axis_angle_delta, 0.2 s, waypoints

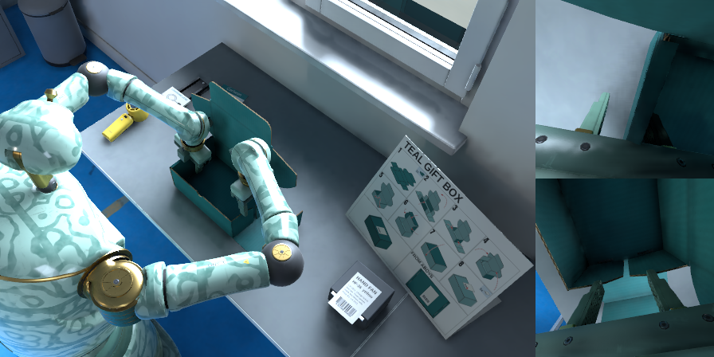R 536 -164 104, 0 0 -100, 100 2 0, 62. L 536 106 25, 0 19 -98, 1 -98 -19, 43. Base. Camera 58 -707 1261, 40 41 -82, 71 -70 0

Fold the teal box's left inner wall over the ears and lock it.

right position: -0.1 0.0 -0.6; rotation: -0.80 0.53 0.30 0.3; gripper: 6.2
left position: -0.1 0.2 -1.1; rotation: 0.79 0.61 -0.09 1.2
base: 0.0 0.0 0.0
